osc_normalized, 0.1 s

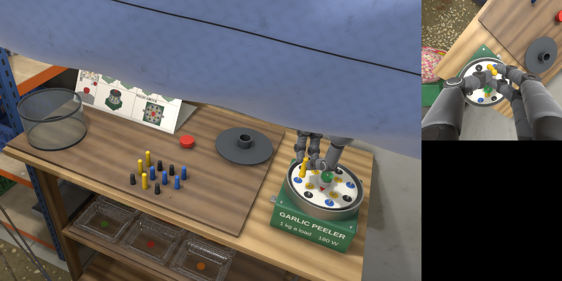R 735 -451 215, 0 20 -98, 47 86 17, 0, tips 0 -9 174, 15 15 178, -15 -2 172. Camera 114 -702 752, 57 53 -63, 72 -69 7

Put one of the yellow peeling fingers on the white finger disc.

[0.084, -0.107, 0.042, 0.002, 0.005, 0.042, 1.00, 0.000, 0.000, 0.000, 0.000, 0.000, 0.000, 0.000, 0.000, 0.000]
